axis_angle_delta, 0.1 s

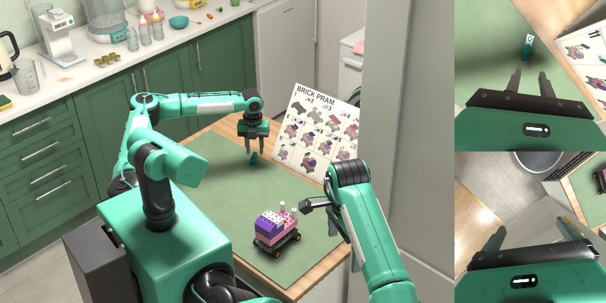R 364 -291 352, 0 0 -100, 30 96 0, 110. L 637 462 86, -1 -1 -100, 72 -69 0, 38. Base. Camera -309 -966 1314, 41 70 -58, 83 -55 -8

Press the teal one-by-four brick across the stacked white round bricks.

right position: 0.0 0.0 0.0
left position: 1.2 3.1 -1.5; rotation: 0.09 -0.08 -0.99 5.6
base: 0.0 0.0 0.0
